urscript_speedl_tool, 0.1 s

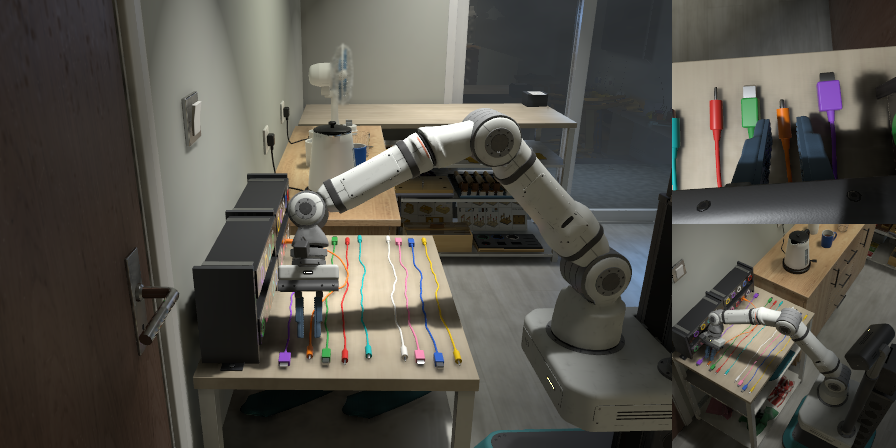R -55 580 959, 0 87 -49, -100 1 1, 20. Base. Camera 624, 0 36 93, 100 1 0

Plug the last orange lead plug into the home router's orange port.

speedl(in_tool([0.004, 0.002, 0.021, 0.00, 0.00, 0.00]), a=5)
rq_move(210)
set_base([0.000, 0.000, 0.00])
